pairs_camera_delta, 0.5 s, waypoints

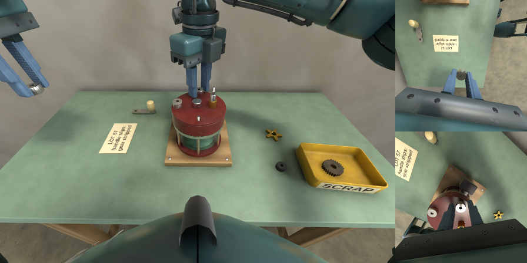R 3 -103 387, 0 70 72, 71 -50 49, 30. L -284 -80 274, 0 70 72, -21 70 -68, 22. Base. Head 0 46. Camera 357, 0 -70 -72

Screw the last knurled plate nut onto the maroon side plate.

R: position x=+0 y=+1 z=-1 rotation rx=+0.0 ry=+35.1 rz=+36.1 grip=-30 | L: position x=+0 y=+0 z=+1 rotation rx=+0.0 ry=+0.2 rz=+0.1 grip=-22 | base forward=+0 left=+0 turn_left=+0.0 | head pan=-0.1 tilt=-0.1
